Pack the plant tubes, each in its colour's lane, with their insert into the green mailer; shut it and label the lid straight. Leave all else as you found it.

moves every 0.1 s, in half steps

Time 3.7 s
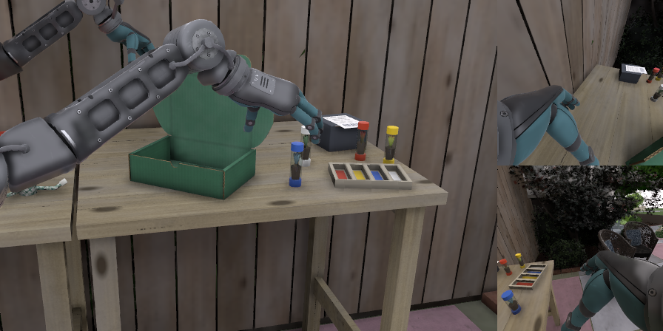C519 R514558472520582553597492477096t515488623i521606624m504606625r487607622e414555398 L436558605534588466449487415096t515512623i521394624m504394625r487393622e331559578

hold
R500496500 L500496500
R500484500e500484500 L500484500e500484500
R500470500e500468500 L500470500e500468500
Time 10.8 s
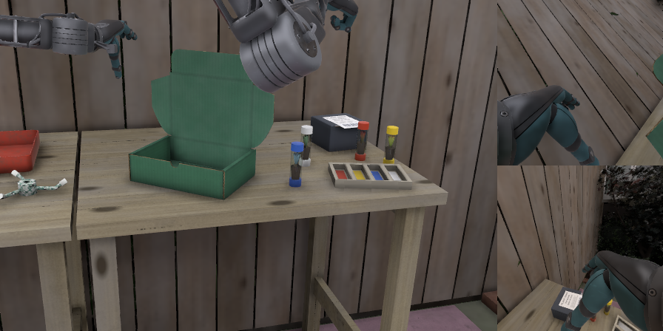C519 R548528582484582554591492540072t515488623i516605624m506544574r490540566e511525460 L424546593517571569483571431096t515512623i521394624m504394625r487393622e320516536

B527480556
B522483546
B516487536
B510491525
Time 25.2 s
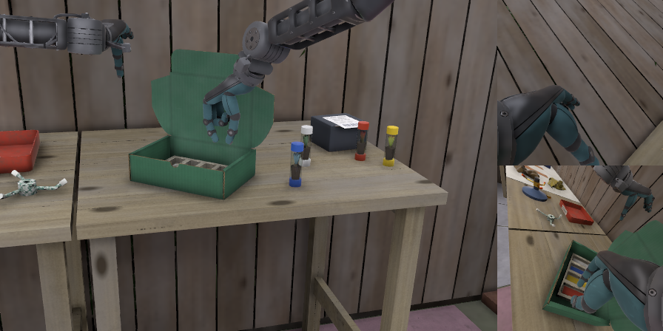C519 R490578522504599488419510558010t515529624i515565625m506544574r490540566e556486454 L423546596507571571493571430096t515512623i521394624m504394625r487393622e329516523

R578454466468516515500
R581458475470514519500
R584466483470514521500
R587474495471516523500
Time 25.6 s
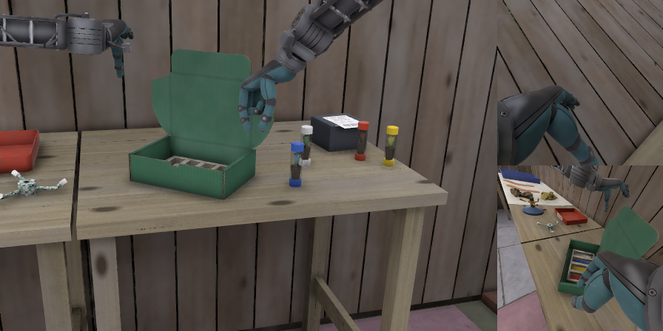C519 R507569516489594467424513564010t515529624i515565625m506544574r490540566e559472450 L423546596507571570493571430096t515512623i521394624m504394625r487393622e329516523

R586482505473516523500
R585492515475518525500
R582504525479518528500
R575516534483520528500
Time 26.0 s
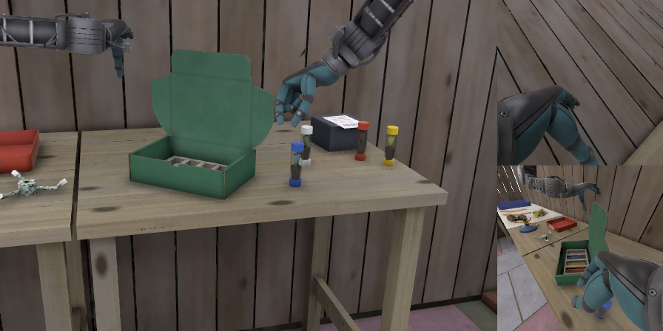C519 R524568520467583455431511571010t515529624i515565625m506544574r490540566e560474453 L423546596507571571493571430096t515512623i521394624m504394625r487393622e329516523

R568528544485520529500
R559542553489522527500
R548554560491524527500
R536560558493524523500
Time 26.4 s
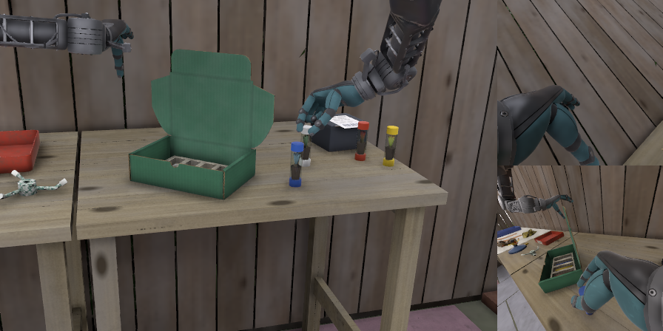C519 R533575530446572456440504580010t515529624i515565625m506544574r490540566e559488464 L423546596507571571493571430096t515512623i521394624m504394625r487393622e329516523

R526558555496522520500
R516548540497518512500
R509532525497512506500
R505516513500506502500
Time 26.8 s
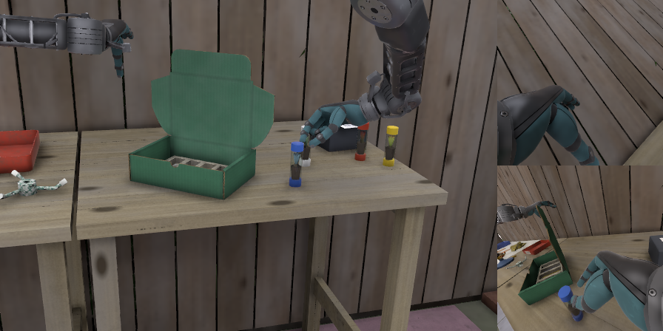C519 R536584539433564462451501587010t515529624i515565625m506544574r490540566e554500474 L423546596507571571493571430096t515512623i521394624m504394625r487393622e329516523

hold
R500502500
hold
Rt500492500i500507500
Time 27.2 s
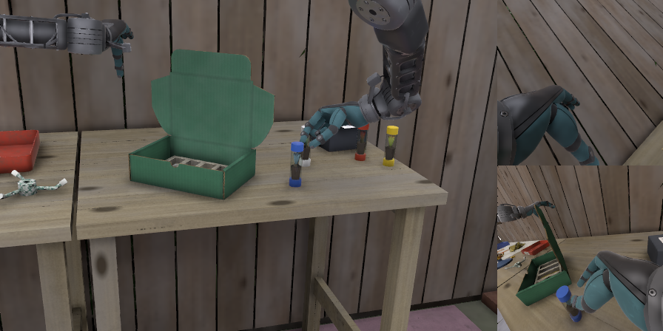C519 R536585540433564463451500587010t515529624i515565625m506544574r490540566e554501475 L423546596507571570493571430096t515512623i521394624m504394625r487393622e329516523

R498502496t500487500i500512500
R495506491
R491508487
R490512485
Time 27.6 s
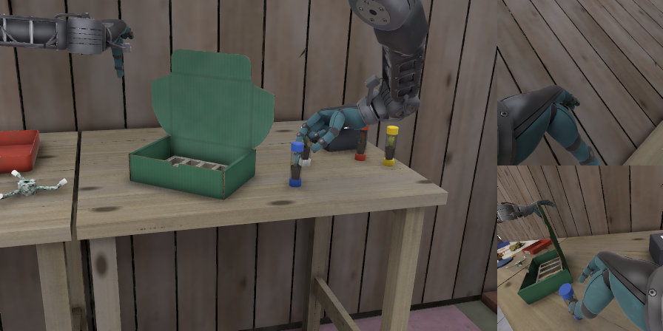C519 R535586538433564463451500587028t515517624i515576625m506544574r490540566e554501474 L423546596507571570493571430096t515512623i521394624m504394625r487393622e329516523

R484518484
R478522483
R477522485
R481518490
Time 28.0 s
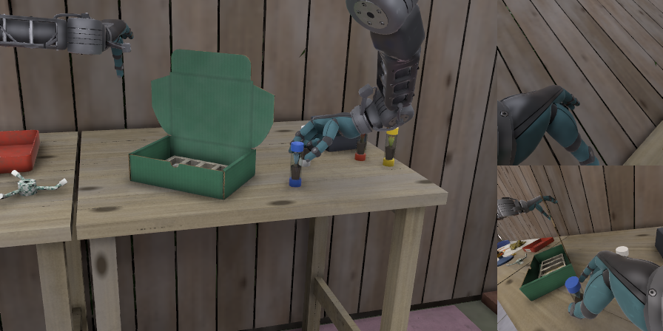C519 R531591534433564463451500587029t515516624i515577625m506544574r490540566e553502472 L423546596507571570493571430096t515512623i521394624m504394625r487393622e329516523

R490510495
hold
hold
hold
Rt500505500i500496500
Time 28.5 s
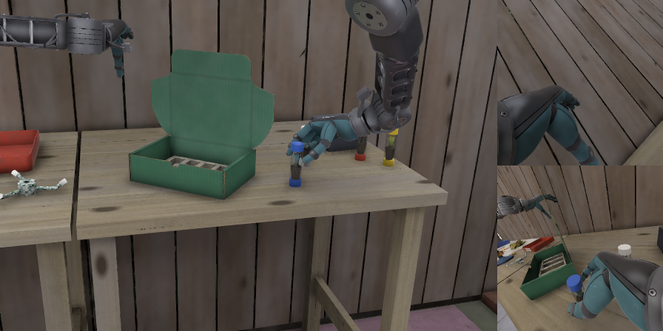C519 R530592534433564463451500587029t515517624i515577625m506544574r490540566e552503472 L423546596507571571493571430096t515512623i521394624m504394625r487393622e329516523

hold
Rt500505500i500495500
Rt500504500i500496500
Ri499496500
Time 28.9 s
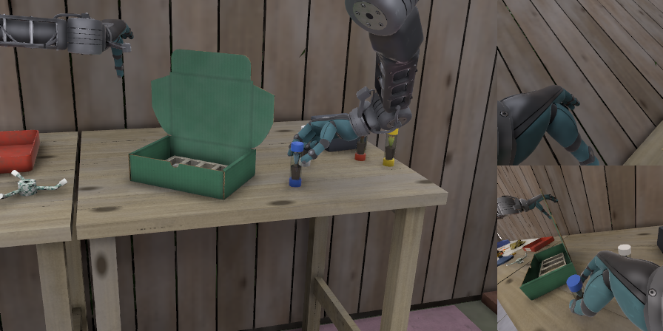C519 R530592534433564463451500587020t516522624i516572625m506544574r490540566e552503472 L423546596507571571493571430096t515512623i521394624m504394625r487393622e329516523

Rt499503500i499496500
Rt499503500i499496500
Ri500495500
Rt500503500i500495500
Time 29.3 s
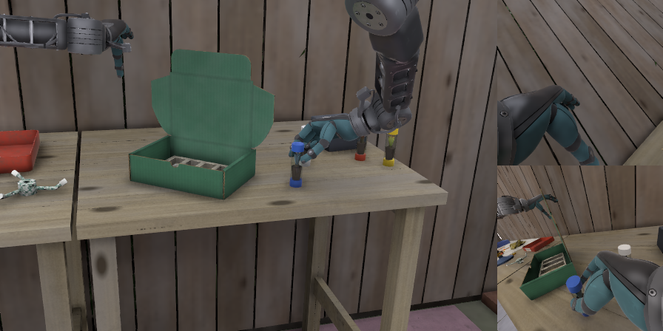C519 R530592534433564463451500587015t515525624i515567626m506544574r490540566e552503472 L423546596507571571493571430096t515512623i521394624m504394625r487393622e329516523

Rt500503500i500495500
Rt500500501i500499500
Rt501503500i501495499
Rt501507498i501491497m500500497r500500498
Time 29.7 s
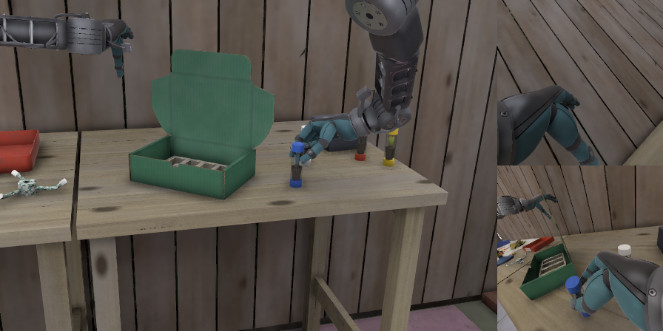C519 R530592534433564463451500587014t515525625i515566626m506544574r490540566e552503472 L423546596507571571493571430096t515512623i521394624m504394625r487393622e329516523

Rt501511497i502488497r500500497
R498496500i501490497m500500497
R498490500t500512497i501489497m500500497r500500497
R495480493500498498500m500500497r500500497
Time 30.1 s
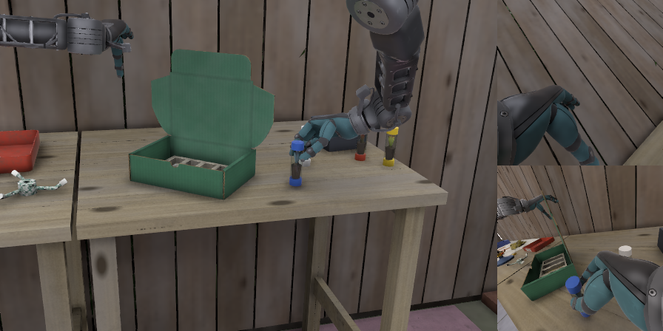C519 R530590534433564463451500587013t515526624i515564625m506544570r490540562e553502471 L423546596507571571493571430096t515512623i521394624m504394625r487393622e329516523

R490472481500496496500t501512497m500500497e517466474
R478464461503490490500m500500497r500501497
R464460444505484487500
R449458436506480481500m500500497r500501497
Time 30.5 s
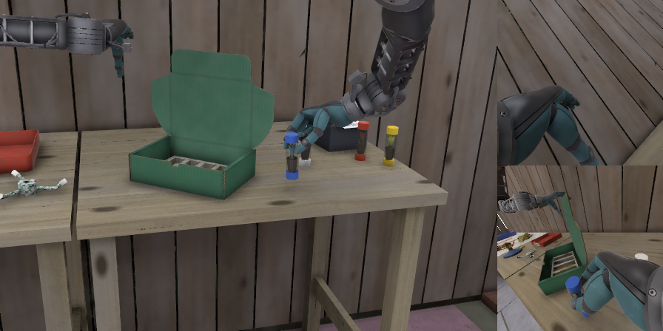C519 R525583525442571459444502583013t515526624i515564625m506544567r490541559e556493463 L423546596507571570493571430096t515512623i521394624m504394625r487393622e329516523

R440456439509480477500
R437454451511478473500m500500497r500501498
R433456465515478473500
R431458482517480474500
